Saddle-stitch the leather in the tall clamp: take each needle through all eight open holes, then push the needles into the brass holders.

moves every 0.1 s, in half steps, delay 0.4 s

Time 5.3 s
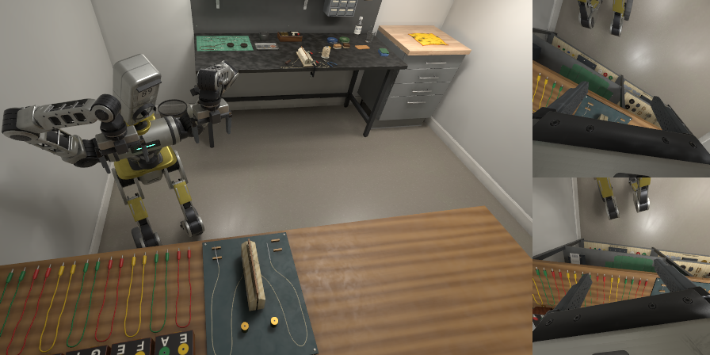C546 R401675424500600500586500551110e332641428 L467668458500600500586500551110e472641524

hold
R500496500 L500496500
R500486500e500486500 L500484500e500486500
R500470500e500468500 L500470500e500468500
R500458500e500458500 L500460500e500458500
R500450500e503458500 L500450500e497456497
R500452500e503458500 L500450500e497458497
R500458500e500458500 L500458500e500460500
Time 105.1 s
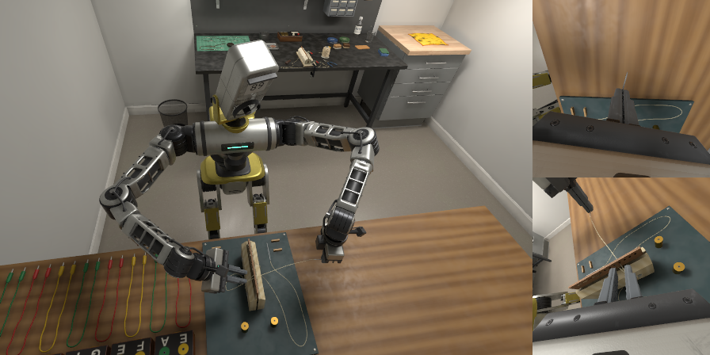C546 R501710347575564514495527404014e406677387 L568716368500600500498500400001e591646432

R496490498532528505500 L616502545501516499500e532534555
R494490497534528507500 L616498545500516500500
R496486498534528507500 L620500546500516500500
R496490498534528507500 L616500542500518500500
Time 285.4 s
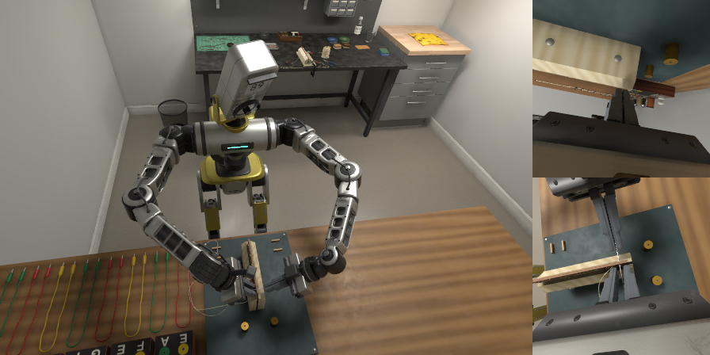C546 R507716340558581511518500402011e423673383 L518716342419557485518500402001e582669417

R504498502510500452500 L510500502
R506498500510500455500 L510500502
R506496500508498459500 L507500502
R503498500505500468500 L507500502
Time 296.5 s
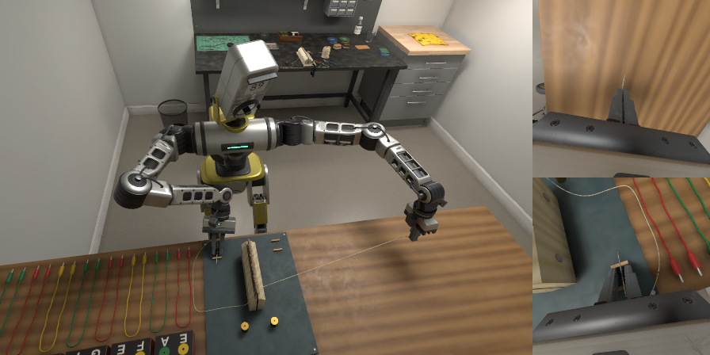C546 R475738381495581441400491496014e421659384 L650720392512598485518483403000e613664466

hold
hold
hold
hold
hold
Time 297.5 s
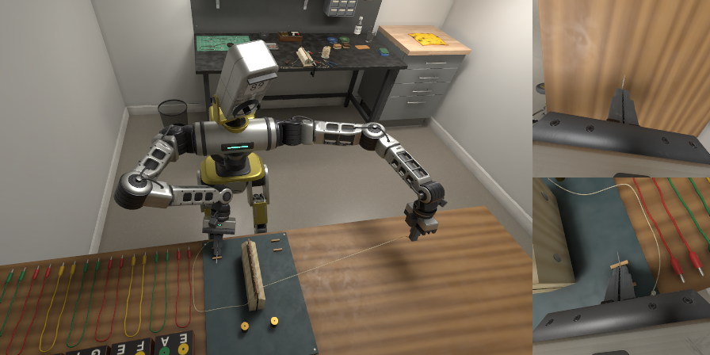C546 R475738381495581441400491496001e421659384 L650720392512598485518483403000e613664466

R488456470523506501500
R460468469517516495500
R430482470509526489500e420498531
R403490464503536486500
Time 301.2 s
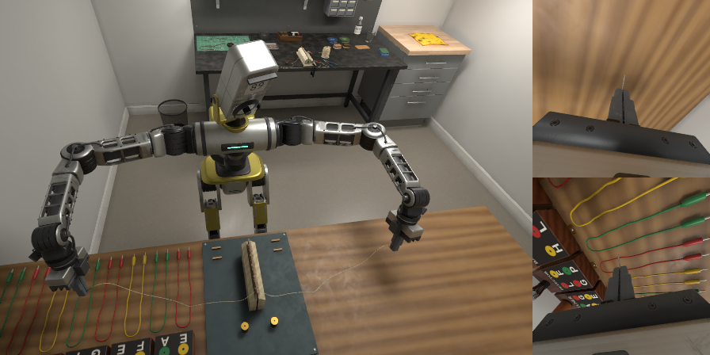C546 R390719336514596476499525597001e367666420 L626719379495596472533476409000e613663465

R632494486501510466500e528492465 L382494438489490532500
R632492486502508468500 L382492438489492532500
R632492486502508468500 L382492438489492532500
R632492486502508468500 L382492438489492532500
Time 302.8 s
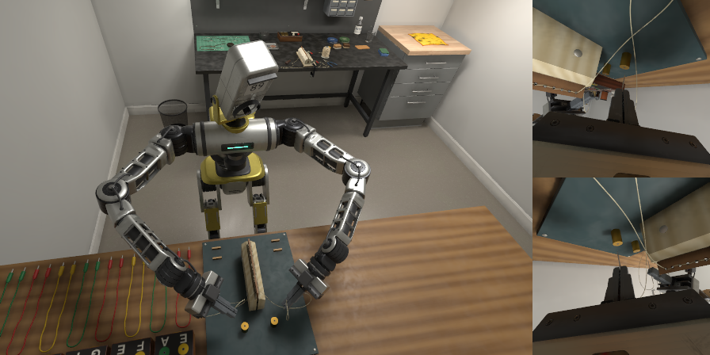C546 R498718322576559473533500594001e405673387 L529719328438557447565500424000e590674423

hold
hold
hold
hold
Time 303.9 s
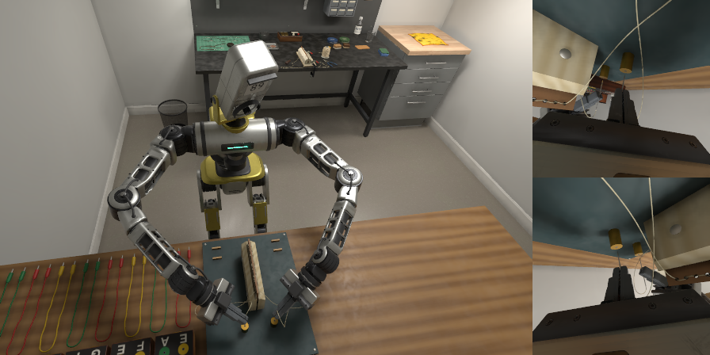C546 R503722320576559473533500594001e411676385 L525723324438557447565500424000e585677419

R501510499 L500510500
R500512500 L500510500
R500512500 L500510500
R500510500 L500510500
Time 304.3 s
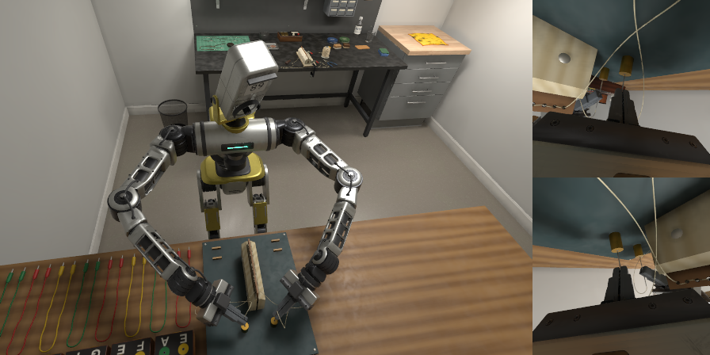C546 R503724320577558473533500594001e411677385 L525725324437557447565500424000e585679420

R500510500 L500512500
R500510500 L500512500
R500510500 L500510500
R500508500 L500506500
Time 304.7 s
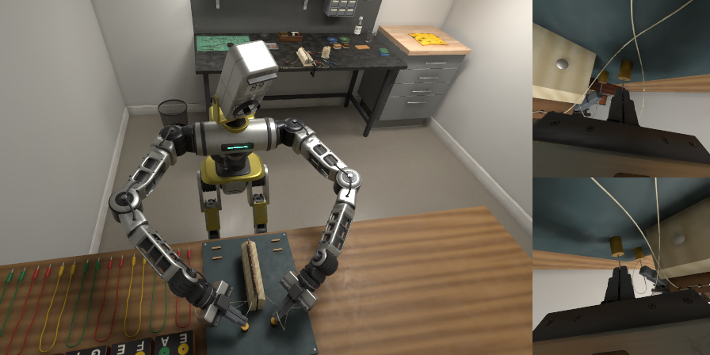C546 R503726320577558473533500594001e411679385 L525727324437557447565500424000e585680419

R500506500 L500506500
hold
hold
R500504500501500501529 L500504500500500500530
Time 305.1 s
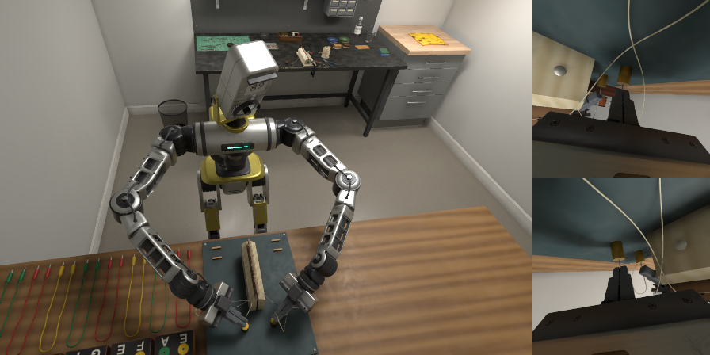C546 R503728320577558473533500594001e411680385 L525729324437557447565500424000e584681419

hold
hold
hold
hold
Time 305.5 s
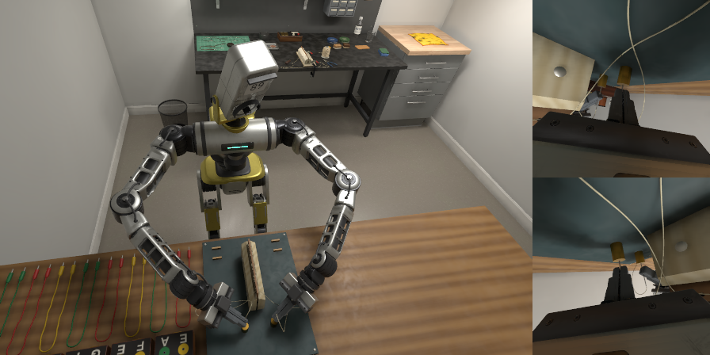C546 R503728320577558473533500594003e411680385 L525729324437556446565500424000e584682419

R500500500
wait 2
R496496501 L503496503
R487492504 L508492509
R480486508 L517486515
R476480509 L522482518
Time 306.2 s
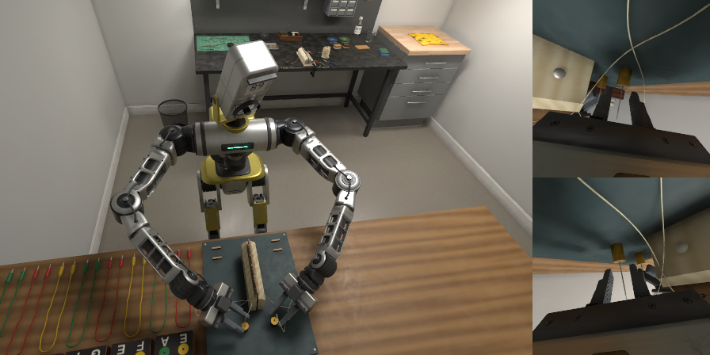C546 R503729320577558473533500594030e412680385 L525730324437556446565500424030e584682419

R473474509 L525476521
R467472512 L525472523
R463462513 L529462525
R459450514 L533452529
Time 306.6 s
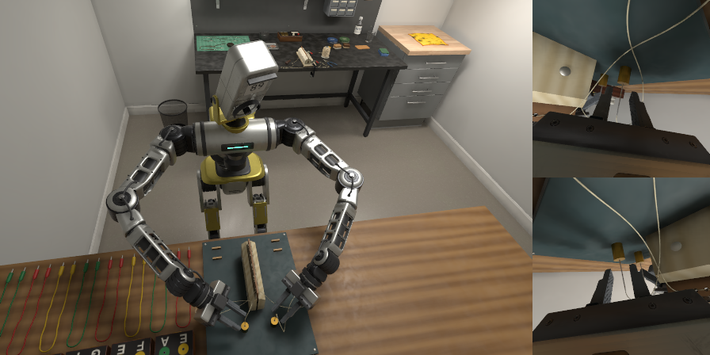C546 R500727322577558473533500594030e409679386 L527727327437556446565500424030e587681421

R456444514 L534444531
R457442516 L534442531
R464450512 L529452525
R477466508 L521466516
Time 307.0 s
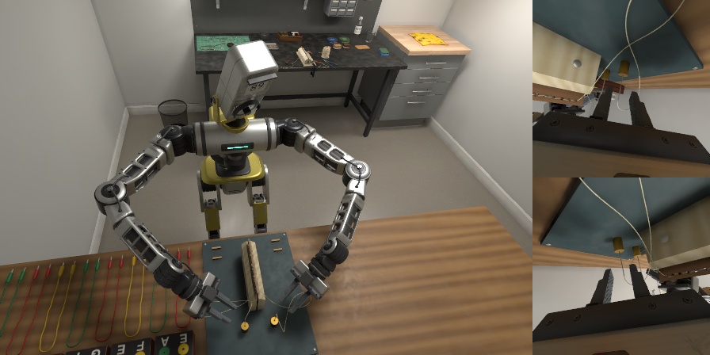C546 R492719324577558473534500594030e401675389 L534720332437556446565500424030e593676426

R487484504 L510482507
R496494501
L500500500
hold
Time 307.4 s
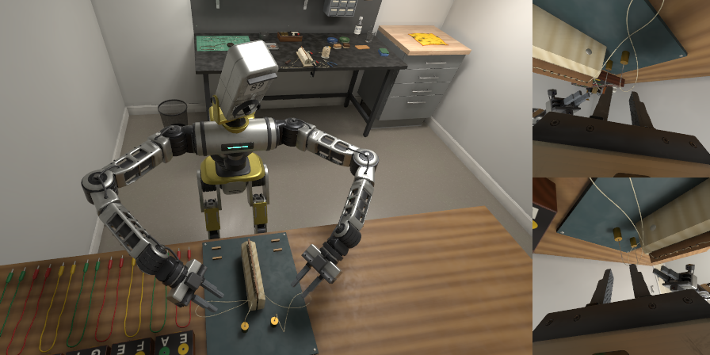C546 R484707327577558473534500594030e393669394 L540709338437556446565500424030e600670434

hold
hold
hold
hold
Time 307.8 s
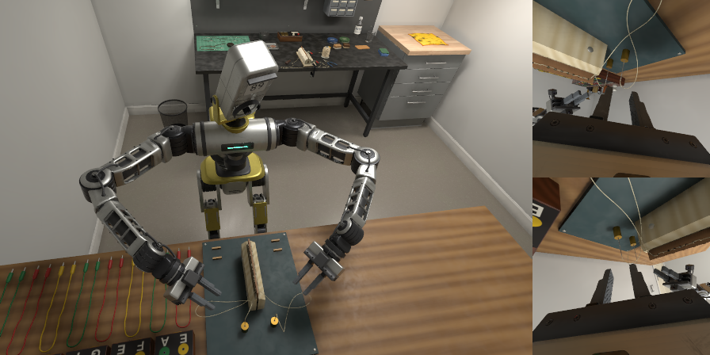C546 R483706327577558473533500594030e391668394 L541707339437556446565500424030e601669435

hold
hold
hold
hold
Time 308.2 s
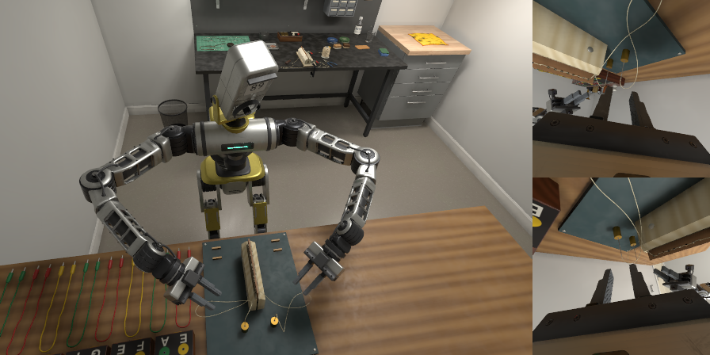C546 R483706327577558473533500594030e391668394 L541707338437556446565500424030e601669435

hold
hold
hold
hold
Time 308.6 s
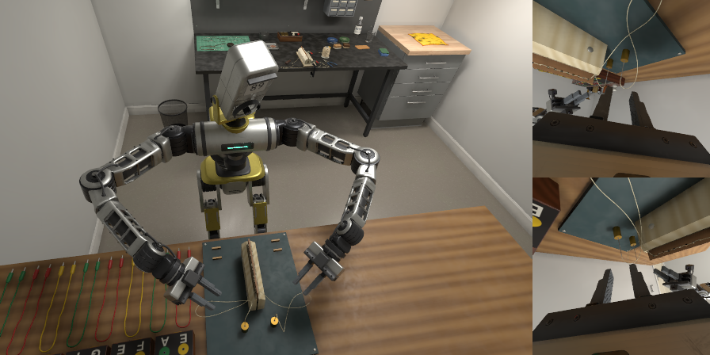C546 R483706327577558473533500594030e391668394 L541707338437556446565500424030e601669435

done
